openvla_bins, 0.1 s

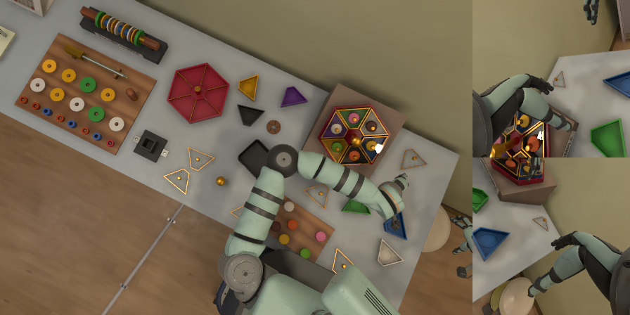R 674 241 1123, -3 17 99, 7 -98 17, 81, tips 13 -10 103, 18 89 104, 3 90 105. L 473 96 1131, -2 15 99, -81 58 -10, 69, tips 13 1 106, 20 -80 106, 5 -82 106. Base. Camera 1279, 2 -16 -99

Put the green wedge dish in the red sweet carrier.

128 128 128 128 128 128 255 128 128 128 128 128 128 128 128 128 124 130 130 127 132 150 149 128 130 128 128 127 128 128 128 128 128 128 128
